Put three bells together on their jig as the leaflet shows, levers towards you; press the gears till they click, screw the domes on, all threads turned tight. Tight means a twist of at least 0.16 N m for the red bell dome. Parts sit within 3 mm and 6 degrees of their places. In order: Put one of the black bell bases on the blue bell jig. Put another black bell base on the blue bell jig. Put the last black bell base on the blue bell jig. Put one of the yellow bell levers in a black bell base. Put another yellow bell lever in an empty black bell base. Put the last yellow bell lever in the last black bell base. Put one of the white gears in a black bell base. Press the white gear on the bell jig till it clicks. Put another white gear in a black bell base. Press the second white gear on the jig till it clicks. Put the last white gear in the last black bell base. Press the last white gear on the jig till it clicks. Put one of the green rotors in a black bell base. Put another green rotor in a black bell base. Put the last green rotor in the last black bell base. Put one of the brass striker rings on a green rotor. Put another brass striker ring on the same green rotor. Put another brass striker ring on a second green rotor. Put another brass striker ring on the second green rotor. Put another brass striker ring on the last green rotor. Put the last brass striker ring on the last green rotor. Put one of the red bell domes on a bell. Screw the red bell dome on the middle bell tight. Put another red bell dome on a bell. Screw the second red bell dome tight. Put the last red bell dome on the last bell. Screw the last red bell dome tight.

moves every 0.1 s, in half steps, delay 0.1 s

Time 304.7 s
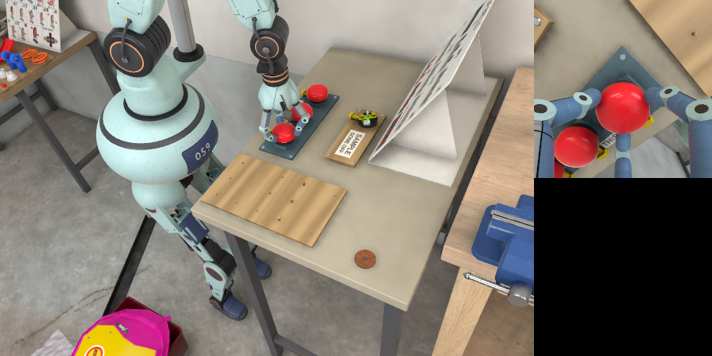C546 R483676458499600501405499530052t500466646i530517646m471517647e449533464

R500500500502550501500
R500502500501598503500
R501502498499614502500
R501502498497614501500
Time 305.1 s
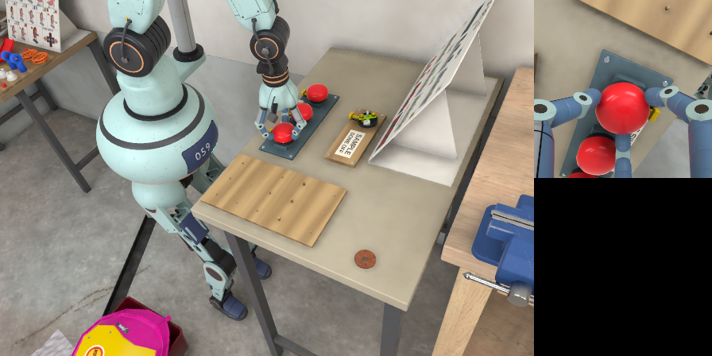C546 R483676458499600502446498584052t500466646i530517646m470517646e450533464

R500502500497618501500
R500502500499616502500
R501502498499616502500
R501502498498614504500
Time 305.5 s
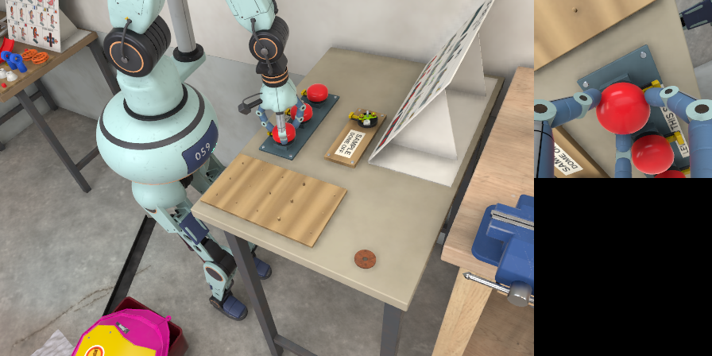C546 R483676458499600502530499595052t500466646i530517646m471518646e450533464

R502502501498616504500
R502502501499616502500
R501500498497616501500
R501500498497616501500i485493496m511491496
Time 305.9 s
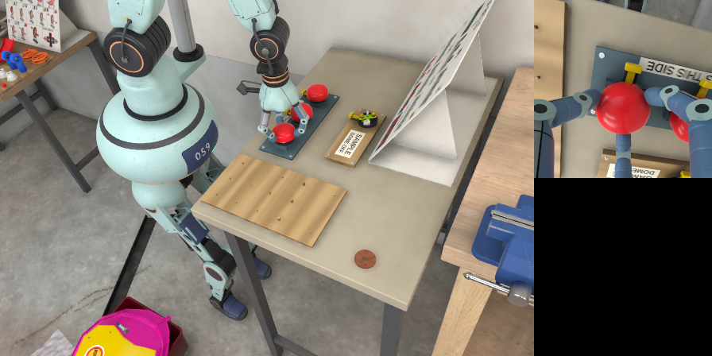C546 R483676458499600502588500547052t500466646i531516646m471517646e450534464

R500502500499616502500
R500502500499616502500
R501500498499616502500
R501500498499614502500
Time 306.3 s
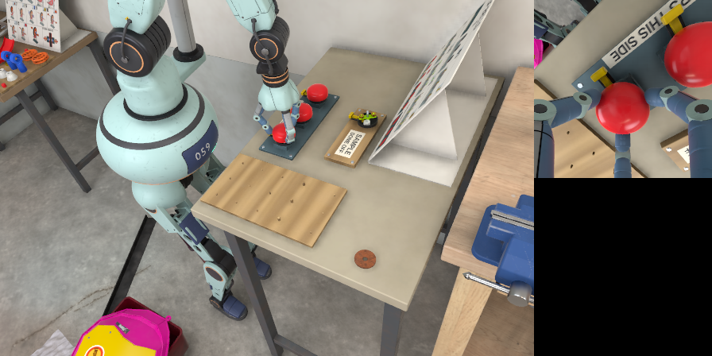C546 R483676458499600502592502462052t500466646i530516646m471516646e450534464

R500502500496616503500
R500502500496616503500
R500500500499614502500
R500500500499616502500
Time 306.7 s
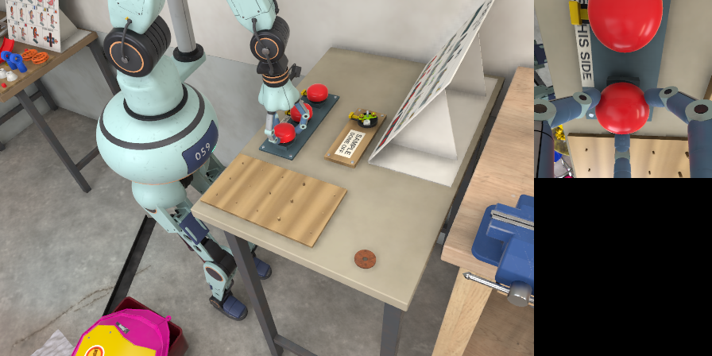C546 R483676458499600502530502405052t500466646i529517646m470516646e450534464

R500502500498616504500
R500502500498614504500
R500502500496616503500t500511497i487493496m513493496
R500502500496618503500
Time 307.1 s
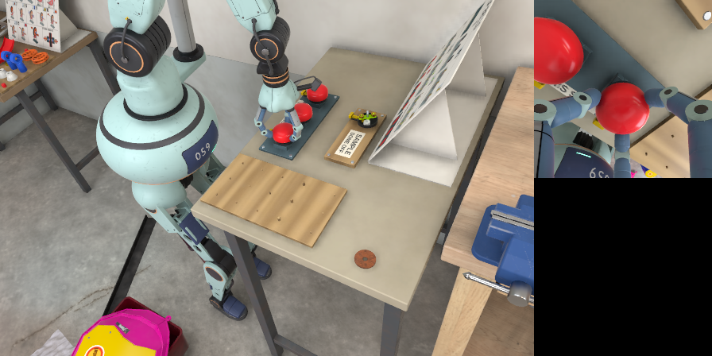C546 R483676458499600501436500423052t500466646i529517646m470516646e450534464

R500502500499616502500
R500502500499612502500
R500502500499590502500
R500502500499562502500
